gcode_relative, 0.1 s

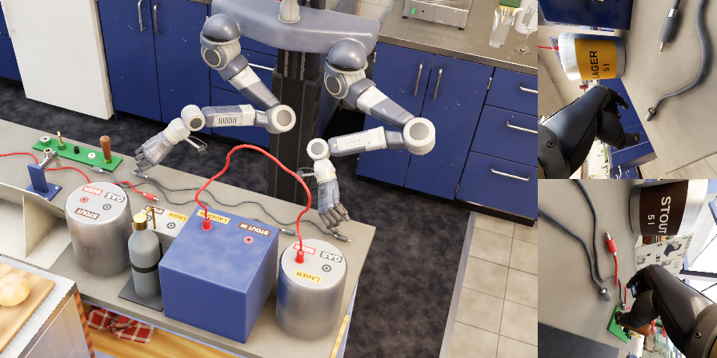R 392 -361 61, -2 -71 -70, 100 -3 0, 34, tips 15 13 124, 15 80 125, 7 44 74, -10 41 66, -21 39 60. L 411 329 64, 6 71 -70, -100 9 0, 34, tips 15 -13 124, 15 -80 126, 6 -44 74, -10 -40 66, -21 -39 59. Base. Camera 1795 556 1488, -70 -24 -67, -35 94 3

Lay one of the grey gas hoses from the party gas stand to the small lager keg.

T1 G91 G1 X0.0 Y-0.3 Z-8.6 A-0.6 B0.0 C0.5 S26.9
T2 G91 G1 X0.9 Y1.1 Z-9.1 A0.0 B0.0 C0.0 S26.3
